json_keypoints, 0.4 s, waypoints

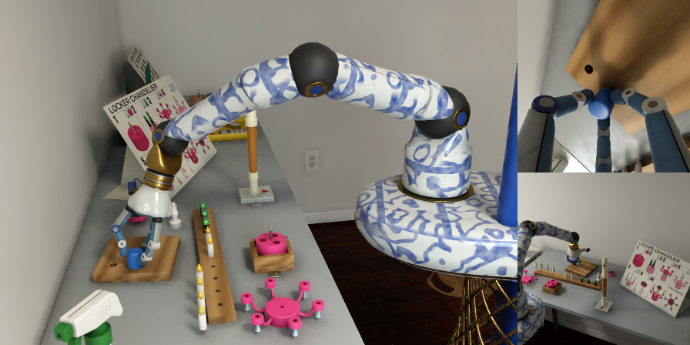R 678 212 50, 29 28 -91, -89 -26 -37, 27, tips 0 -23 146, 17 9 146, -20 11 146. Camera 246 1168 623, 16 -92 -37, -99 -16 -3
{"arm": {"points": [642.8, 177.9, 159.9, 699.3, 217.7, 59.0, 656.8, 205.6, 41.6], "thumb": [0.0, -23.4, 145.5], "index": [16.8, 9.1, 146.1], "middle": [-19.8, 11.3, 146.0]}}

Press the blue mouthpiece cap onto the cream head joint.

{"arm": {"points": [633.9, 163.4, 223.4, 685.5, 197.0, 119.2, 656.6, 190.4, 107.6], "thumb": [0.0, -17.7, 143.3], "index": [6.7, 4.7, 141.6], "middle": [-10.5, 5.5, 141.8]}}
